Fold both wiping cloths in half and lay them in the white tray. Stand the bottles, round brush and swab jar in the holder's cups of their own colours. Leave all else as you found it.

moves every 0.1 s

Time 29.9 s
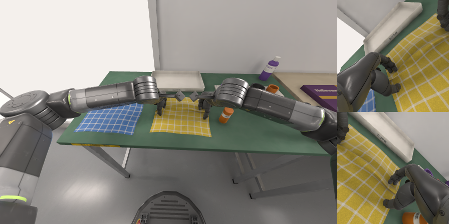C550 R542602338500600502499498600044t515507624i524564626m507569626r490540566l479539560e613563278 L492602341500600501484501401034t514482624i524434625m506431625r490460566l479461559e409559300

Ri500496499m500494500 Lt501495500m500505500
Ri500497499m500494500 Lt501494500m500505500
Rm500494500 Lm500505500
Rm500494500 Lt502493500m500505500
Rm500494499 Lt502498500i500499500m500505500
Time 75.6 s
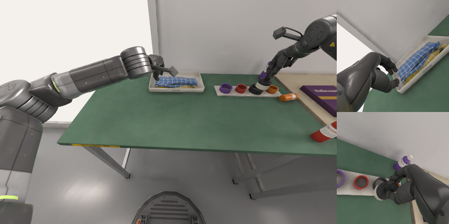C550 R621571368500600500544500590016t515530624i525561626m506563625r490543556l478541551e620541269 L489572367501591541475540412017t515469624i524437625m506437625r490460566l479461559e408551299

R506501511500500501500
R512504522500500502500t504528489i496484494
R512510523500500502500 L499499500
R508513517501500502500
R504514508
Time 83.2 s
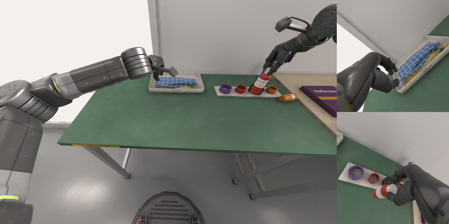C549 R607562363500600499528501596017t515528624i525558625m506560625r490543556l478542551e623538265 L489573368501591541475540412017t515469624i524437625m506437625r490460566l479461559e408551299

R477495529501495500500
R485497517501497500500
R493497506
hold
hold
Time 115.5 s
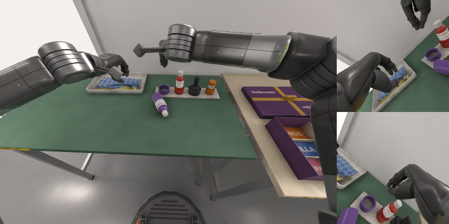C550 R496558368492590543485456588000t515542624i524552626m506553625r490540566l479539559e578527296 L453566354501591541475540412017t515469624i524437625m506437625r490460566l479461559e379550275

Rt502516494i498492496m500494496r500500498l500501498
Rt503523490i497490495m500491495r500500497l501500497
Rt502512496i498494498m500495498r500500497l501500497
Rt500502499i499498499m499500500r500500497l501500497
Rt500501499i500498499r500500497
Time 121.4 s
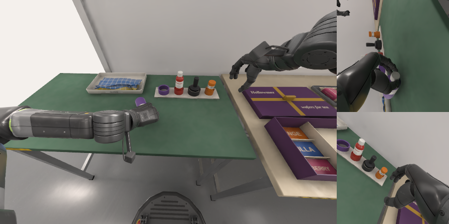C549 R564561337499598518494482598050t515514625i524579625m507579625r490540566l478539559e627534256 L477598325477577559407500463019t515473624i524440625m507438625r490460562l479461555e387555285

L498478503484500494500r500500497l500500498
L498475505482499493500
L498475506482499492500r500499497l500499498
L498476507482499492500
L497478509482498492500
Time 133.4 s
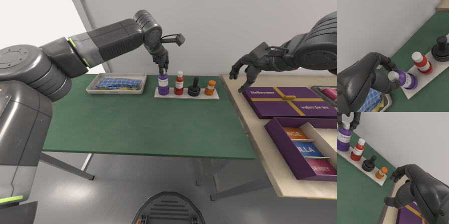C549 R564561337499598518494482598050t515514625i524579625m507579625r490540566l478539559e627534255 L494572378498600501475501403028t515476625i524434626m506432626r490458556l478459551e427533303

Lt500508500r500502507l501502505
hold
Lt500497500i500501500m500502500r500500504
L499488499t500503500i500497500m500497500r500500502l500500502
L499471499t500508500i500492500m500492500r500500502
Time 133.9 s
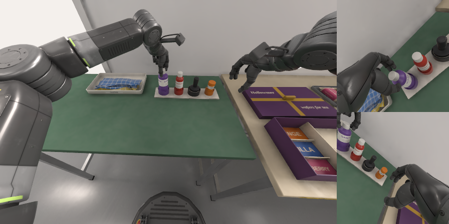C549 R564561337499598518494482598050t515514625i524579625m507579625r490540566l478539559e627534255 L494571378498600501476501403044t515483625i524424626m506424626r490459564l479461557e427533303

L499455492r500500502l500500502
Re500500500 L499448482r500500502e502473492
L499445475l501500502e499470489
L498445471e498471488
L498445470e499472487
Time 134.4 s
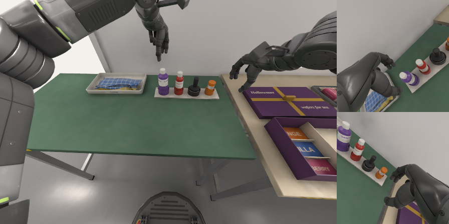C549 R564561337498598518494482598050t515514625i524579625m507579625r490540566l478539559e627534255 L493546370499600502476501403060t515491625i524416626m506416626r490459566l479461560e427520299

L498447470
L498446470
L498447469
L498453462
L498463453e492478482
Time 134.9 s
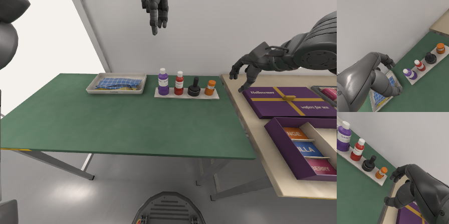C549 R564561337498598518494482598050t515514625i524579625m507579625r490540566l478539559e627534255 L493520354499600502476501403060t515491625i524416626m506416626r490459566l479461560e427507292

L497478446e484483482
L496490441e479488483
L497500440e478493486
L497507441e479495487
L498521461
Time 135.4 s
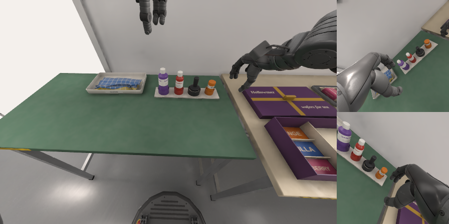C549 R564561337498598518494482598050t515514625i524579625m507579625r490540566l478539559e627534255 L492515325499600502476502403060t515491625i524416626m506416626r490459566l479461560e417501284

L499538491
L499551518
L500554529
L500552531e495525515
L500551530e497524514
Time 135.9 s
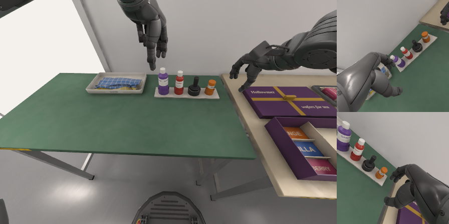C550 R564561337498598518494482598050t515514625i524579625m507579625r490540566l478539559e627534255 L492536329498600501476501403060t515491625i524416626m506416626r490459566l479461560e412512289

L499544525e498522512
L499535520e499519510
L499522513
hold
hold
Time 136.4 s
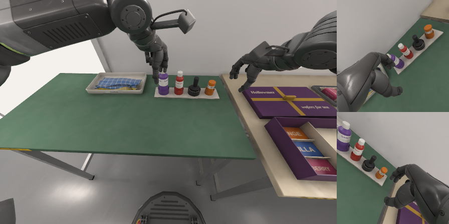C549 R564561337499598518494482598050t515514625i524579625m507579625r490540566l478539559e627534255 L492554340498600501475501403060t515491625i524416626m506416626r490459566l479461560e412520293

hold
hold
hold
hold
hold
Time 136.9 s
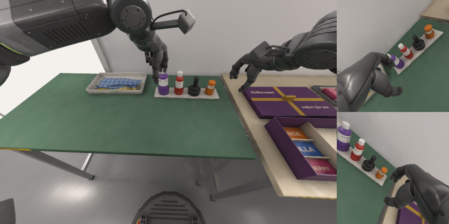C549 R564561337498598518494482598050t515514625i524579625m507579625r490540566l478539559e627534255 L492554340498600501476501403060t515491625i524416626m506416626r490459566l479461560e412520293

L499499499
hold
hold
hold
hold
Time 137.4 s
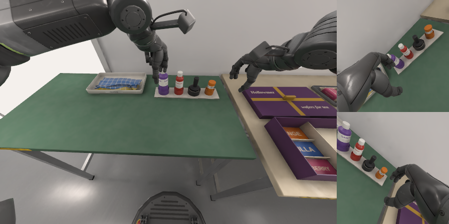C549 R564561337499598518494482598050t515514625i524579625m507579625r490540566l478539559e627534255 L492554340498600501476501403060t515491625i524416626m506416626r490459566l479461560e412520293

done
